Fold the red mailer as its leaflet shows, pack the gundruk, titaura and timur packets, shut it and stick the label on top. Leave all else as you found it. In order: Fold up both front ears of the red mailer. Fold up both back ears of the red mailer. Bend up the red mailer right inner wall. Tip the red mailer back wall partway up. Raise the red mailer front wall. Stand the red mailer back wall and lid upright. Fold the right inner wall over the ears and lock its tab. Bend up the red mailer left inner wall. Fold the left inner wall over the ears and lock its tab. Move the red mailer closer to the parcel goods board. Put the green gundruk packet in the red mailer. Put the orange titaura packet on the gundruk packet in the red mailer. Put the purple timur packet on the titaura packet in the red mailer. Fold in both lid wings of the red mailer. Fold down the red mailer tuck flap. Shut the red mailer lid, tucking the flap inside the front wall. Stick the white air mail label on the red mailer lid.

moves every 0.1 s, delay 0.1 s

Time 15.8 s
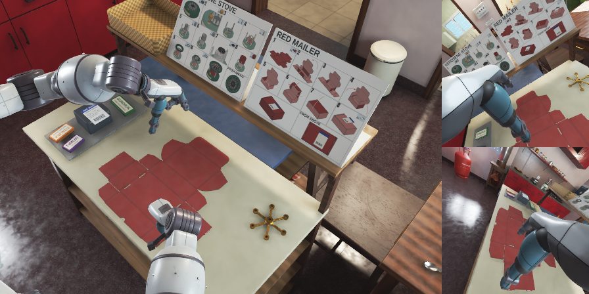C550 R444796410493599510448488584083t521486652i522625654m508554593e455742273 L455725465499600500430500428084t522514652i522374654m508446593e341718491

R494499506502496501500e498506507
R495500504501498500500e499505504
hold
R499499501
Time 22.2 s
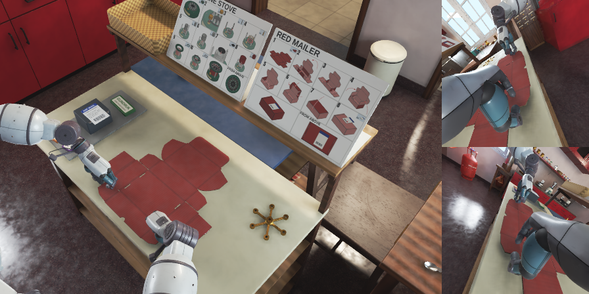C550 R438823416491599514445483582013t524533636i526578636m508554593e447757279 L383822470514599492416516552013t523467636i526422636m509446593e247739488

R487484512504500504500t501507497 L512483487497500495500t503491497
R484488515505500504500t502508497 L515488484496500495500t503490496
R483493516506500504500t502508498 L516493482495500494500t503490497
R483498517506500504500t502506500 L517499482495500494500t503494499e506511496
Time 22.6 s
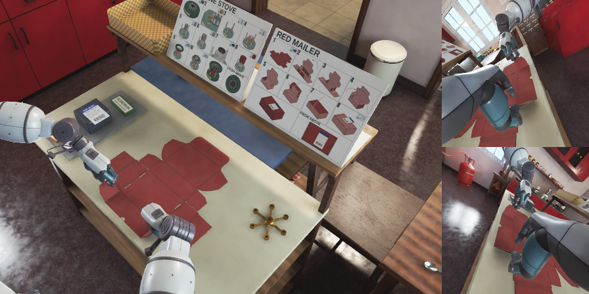C550 R433815421486597520446475580008t524538631i526578636m508554593e445759281 L388814464521597488418524551006t524460631i526422636m509446593e249740487

R483502517507501504500t501502501 L517503483496499494500e506512495
R484506517506506504500t501498502 L517506484497494494500t501503503e504512493
R485510516504511503500t500495504 L516510485498489495500t500505504
R488512514503514501500t500495504 L514512488499486497500t499505503
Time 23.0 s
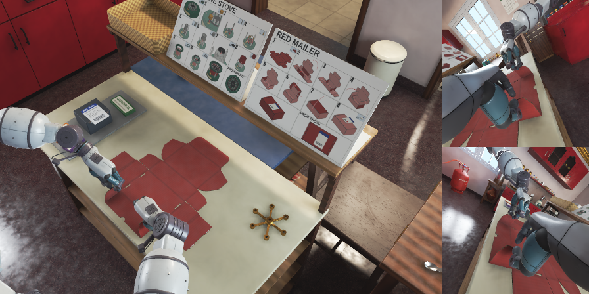C550 R426816428482594528452466581003t525543631i526578636m508554593e440765282 L396815457529594484417533545003t526457631i526422636m509446593e251745485

R490514513502516500500t499496503 L512514490500484498500t499505502
R492516510500517499500t499496502 L510515491500483500500e495526478
R494516507498517499500 L508515494501484502500t499504501e494537467
R497515505494515498500 L505516498502485506500e496542461
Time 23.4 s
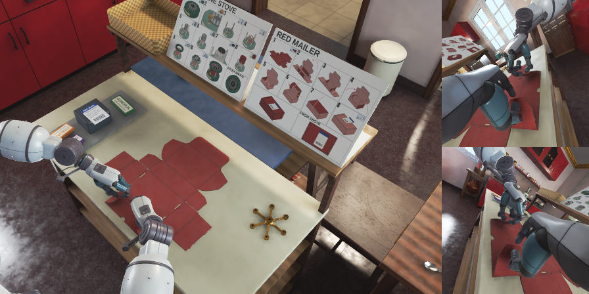C550 R422822433489594532472466590008t525538634i526578636m508554593e431772281 L401821454532594491409534525008t525462633i526422636m509446593e250755476

R499515504490513497500t499499500 L502516500503486510500t499502501e503539463
R501497502492507498500 L500498501502492508500
R502471499497499499500 L499471502501500502500
R502456497498493498500t500500499 L499456503501507502500t499499500
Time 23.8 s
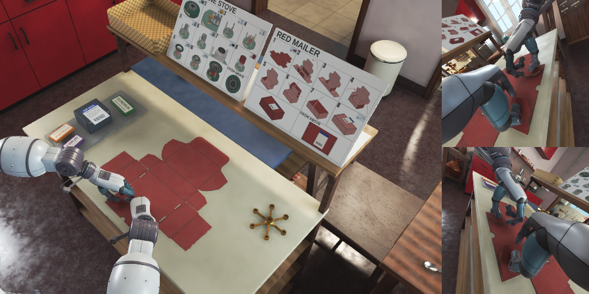C550 R422823434495597524484476596009t524537634i526578636m508554593e427775284 L402822454524597497404524512010t524464634i526422636m509446593e251762470

R502456496494490498500 L497457502502510506500t500498499
R518469500493488499500t500501499 L500469518502512507500
R540486506496487500500 L506486540500514505500
R554498510498486500500 L510497554499514503500
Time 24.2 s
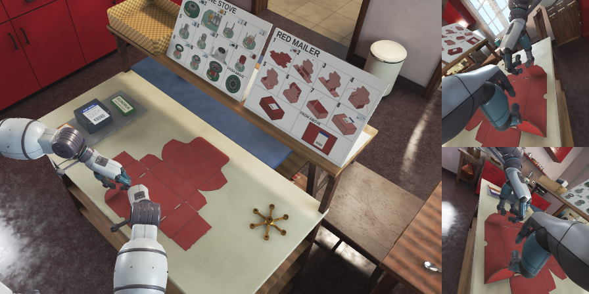C550 R430807434495599516466483593009t524538633i526578636m508554593e442766290 L401806462516599496406517530008t524462634i526422636m509446593e256750483

R557500512498485500500 L511499557500514502500e523486517
R555501512498486500500 L511501556500514501500
R553505512499487500500 L511505553500513501500
R550513514499488500500 L513513551500512501500
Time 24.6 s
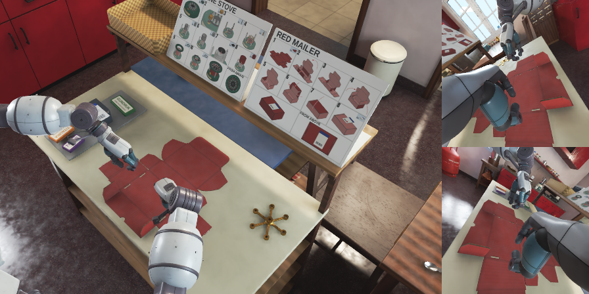C550 R452807439492599513450485585008t524538633i526578636m508554593e451759304 L405807484514599493413515547008t524462634i526422636m509446593e267746489

R548521517499489499500 L516521548500511501500
R545528518499491499500 L517528545501509501500
R542530518500492499500 L518530543501508501500
R528522513500494499500 L512522529501506501500
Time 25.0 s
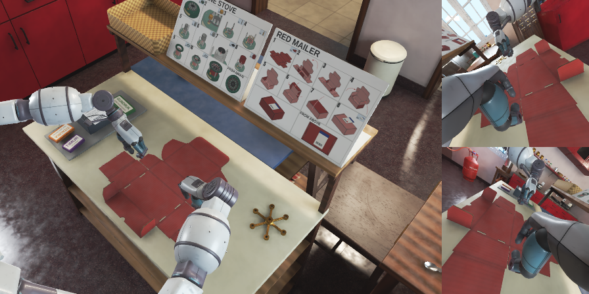C550 R472817446490599511437485576008t524538633i526578636m508554593e453758324 L412816504512599491422515560008t524462634i526422636m509446593e287749489

R511509505 L505509511
R501501500
hold
hold
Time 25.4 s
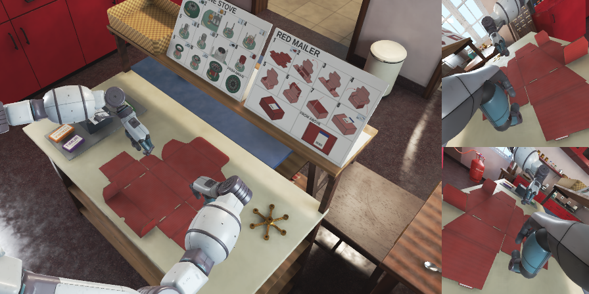C550 R477821449490599511434485573008t524538633i526578636m508554593e453758329 L414820510511599491424514563008t524462634i526422636m509446593e291749488

hold
L501502501
R501501500 L501502501
R501501500 L501501500
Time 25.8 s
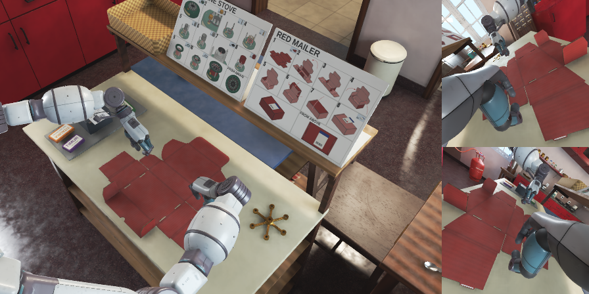C550 R477822449490599511434486574008t524538633i526578636m508554593e453758329 L414821510510599491424514563008t524462634i526422636m509446593e292749488

hold
R500500500
hold
R500503500 L500503501
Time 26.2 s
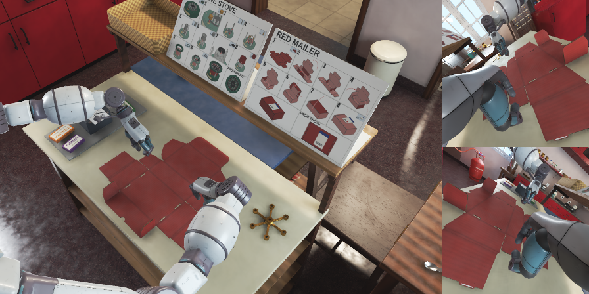C550 R477822449490599511434486574008t524538633i526578636m508554593e453758329 L414821510511599491424514563008t524462634i526422636m509446593e292749488

R499512500 L501513501500501500500
R497520500 L503521500
R497520501 L503522499
R498514503 L504515498
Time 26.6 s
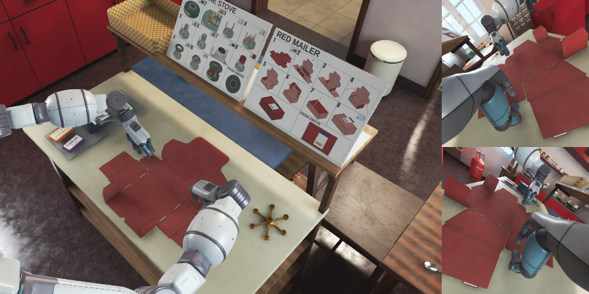C550 R476829449490599511434485574008t524538633i526578636m508554593e451760330 L415829510510599491424514564008t524462633i526422636m509446593e296752486

R495507506 L506507494e505500498
R491500508 L508501490i500499500e504499500
R493491507 L507493492499500499500
R496482505 L505483495
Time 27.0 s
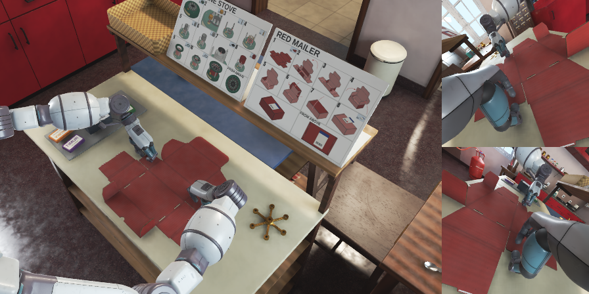C550 R474829451490599510434486574011t523535634i526578636m508554593e451760332 L418828508511599491424514564011t524465634i526422636m509446593e297752486

R495476506502500502500 L506477494498500498500
R491477508503500503500t501505498 L508477491497500497500t501495498
R488481510504500503500t501506498 L510481488497501496500
R486485513505500504500t502507498 L513484486496501495500t501493497
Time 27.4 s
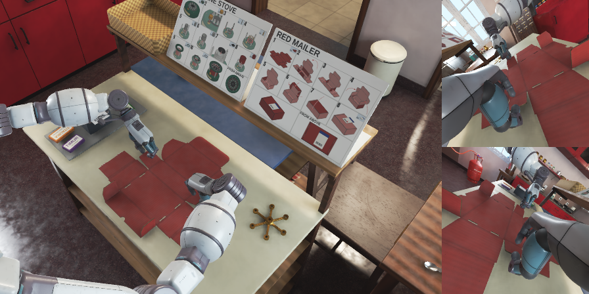C550 R471819454488598514435481573012t523535634i526578636m508554593e451759330 L420818505515598488425519563012t523466634i526421636m509446593e295751487

R485490515505500505500t502507498 L516489484495500495500
R484494516505500505500 L517495483495500495500t502493499
R483499517505499505500t503503500 L518500482495500495500t502495500e507508494
R483502517505501505500 L517503482495499495500t501499503
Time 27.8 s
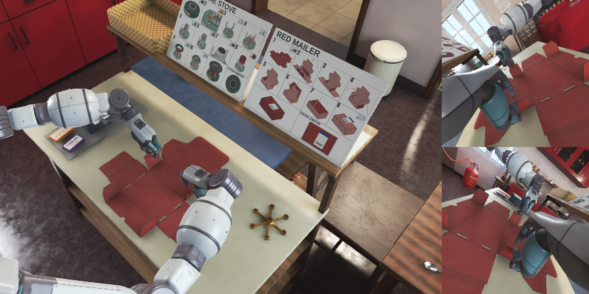C550 R465814460481596521436472571003t524543630i526578636m508554593e449762333 L427813499522596482427528562002t524456629i526421636m509446593e297753485

R484506517505506504500t502498503 L517507484495495495500t501503504
R485510515504510503500t502495504e488513494 L515511486497490496500t501507505
R488509514503515502500t500496504 L514508489499485497500t500505503
R493507511502518501500t500496503 L511507492500482498500t500505502
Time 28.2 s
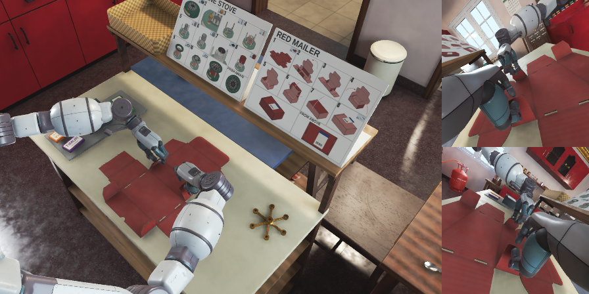C550 R459817468480594529448465578006t526540633i526578636m508554593e444767331 L434817493529594481421535550006t525460633i526421636m509446593e296758481

R495510507501518500500t499497502 L507510495500482499500
R497511506500518500500 L505511497500482500500t499503501
R498513505499519499500t499498500 L505513499501481501500e486501500
R498515505496518498500t499499499 L505514498502482504500t499501500
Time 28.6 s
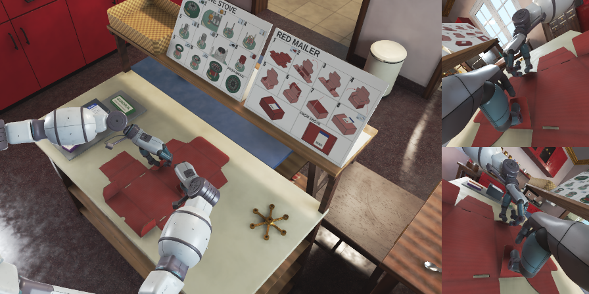C550 R457823471490594531474467591009t525537634i526578636m508554593e439772325 L438822492532594492408533523010t524463635i526421636m509446593e290760479

R499515504492515498500t499499499 L504514498502485508500
R500510503490511498500t499500499 L503509500502489509500
R500488500495503498500t499500500 L501488501502497505500t500499500
R501464498499496499500t499500500 L498465501501504501500t500499499
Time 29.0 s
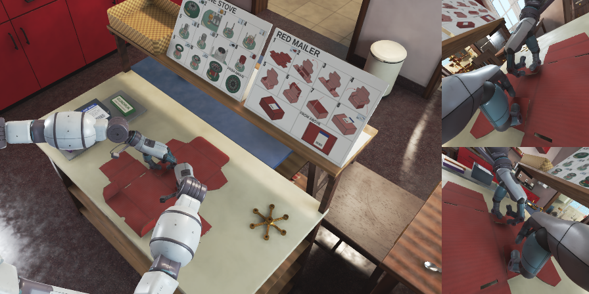C550 R458821471496597523483476596009t524537633i526578636m508554593e439772325 L438821492523597497404524514009t524463634i526421636m509446593e290758481

R502453497497491499500 L497452502501509503500
R502458492493489499500t500501500 L495458498501511507500
R506476477494488499500 L491477488501510507500
R511491461497487499500 L486496478501508505500e495492506
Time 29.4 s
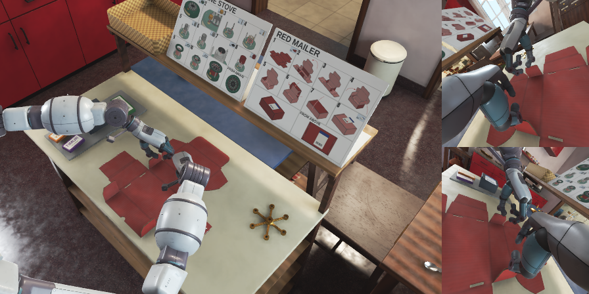C550 R459807467496599517470483594008t524538633i526578636m508554593e448763325 L435807490517599496405517526009t524462633i526421636m509446593e290749488

R512498453498487500500 L484504471500508504500e492497503
R513495453499487500500 L485499471501508503500
R512498454498487501500 L484502472501508503500
R512503455498487501500 L485508473500508504500
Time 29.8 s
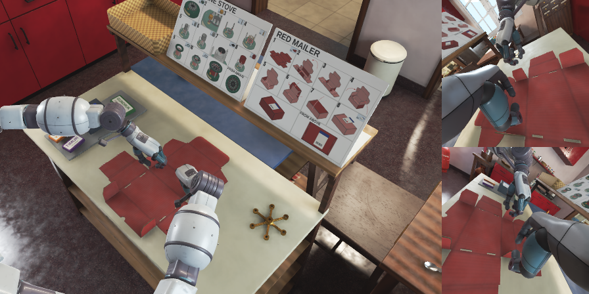C550 R465806444493599513451485586008t524538633i526578636m508554593e453759311 L427808476511599497408511539009t524462633i526421636m509446593e287749489

R513509456499488500500 L488513476500508503500
R513516457499489500500 L490519478500509502500
R513522459499490501500 L493525483500508502500
R512525461499491501500 L498528489500508501500
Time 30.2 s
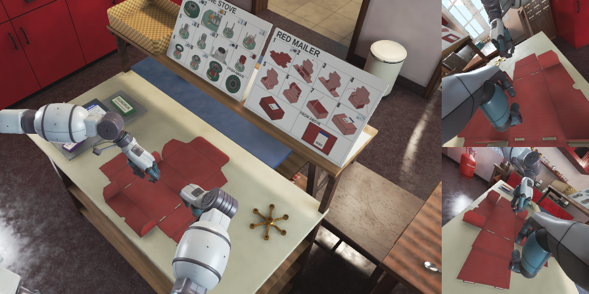C550 R470812428492599512439486578008t524538633i526578636m508554593e454756301 L424816468507600496413508548009t524462633i526421636m509446593e286751487

R512527463499491500500 L500531492500507501500
R511525467499492500500 L500532495500506500500
R507515480 L500528497500504500500
L499522499
